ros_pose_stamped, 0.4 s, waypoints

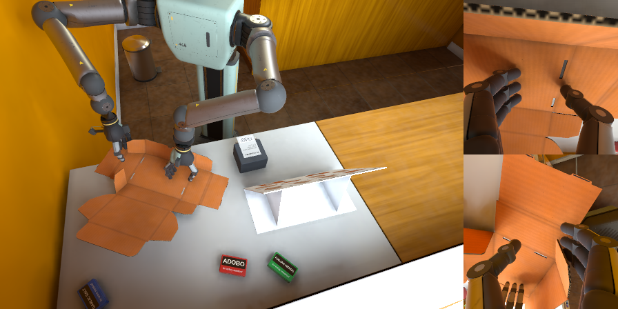R 546 -177 831, 20 15 -97, -87 -43 -24, 60, tips 0 -40 144, 23 38 146, 0 38 146, -23 39 146. L 554 90 804, 25 -6 -97, -3 100 -7, 60, tips 0 40 145, 23 -38 146, 0 -38 146, -23 -38 147. Base. Camera 987 420 1713, -55 -15 -82, -32 95 4
right_pose: {position: {x: 0.5455, y: -0.1767, z: 0.8310}, orientation: {x: -0.845, y: 0.520, z: -0.046, w: 0.114}}
right_gripper: {position: 0.0600}
right_thumb: {thumb_x: 0.0000, thumb_y: -0.0399, thumb_z: 0.1444}
right_index: {index_x: 0.0230, index_y: 0.0377, index_z: 0.1461}
right_middle: {middle_x: 0.0000, middle_y: 0.0378, middle_z: 0.1463}
right_ring: {ring_x: -0.0230, ring_y: 0.0395, ring_z: 0.1464}
left_pose: {position: {x: 0.5537, y: 0.0905, z: 0.8040}, orientation: {x: -0.019, y: 0.991, z: -0.033, w: 0.128}}
left_gripper: {position: 0.0602}
left_thumb: {thumb_x: 0.0000, thumb_y: 0.0397, thumb_z: 0.1450}
left_index: {index_x: 0.0230, index_y: -0.0380, index_z: 0.1465}
left_middle: {middle_x: 0.0000, middle_y: -0.0383, middle_z: 0.1463}
left_ring: {ring_x: -0.0230, ring_y: -0.0378, ring_z: 0.1465}
base: {forward: 0.0000, left: 0.0000, turn_left: 0.000}

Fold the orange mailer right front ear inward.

right_pose: {position: {x: 0.5676, y: -0.1326, z: 0.8432}, orientation: {x: -0.944, y: 0.302, z: -0.058, w: 0.122}}
right_thumb: {thumb_x: 0.0000, thumb_y: -0.0400, thumb_z: 0.1444}
right_index: {index_x: 0.0230, index_y: 0.0377, index_z: 0.1460}
right_middle: {middle_x: 0.0000, middle_y: 0.0381, middle_z: 0.1463}
right_ring: {ring_x: -0.0230, ring_y: 0.0366, ring_z: 0.1463}
left_pose: {position: {x: 0.5528, y: 0.0918, z: 0.7900}, orientation: {x: -0.019, y: 0.991, z: -0.022, w: 0.131}}
left_gripper: {position: 0.0651}
left_thumb: {thumb_x: 0.0000, thumb_y: 0.0441, thumb_z: 0.1451}
left_index: {index_x: 0.0230, index_y: -0.0519, index_z: 0.1485}
left_middle: {middle_x: 0.0000, middle_y: -0.0391, middle_z: 0.1468}
left_ring: {ring_x: -0.0230, ring_y: -0.0375, ring_z: 0.1465}
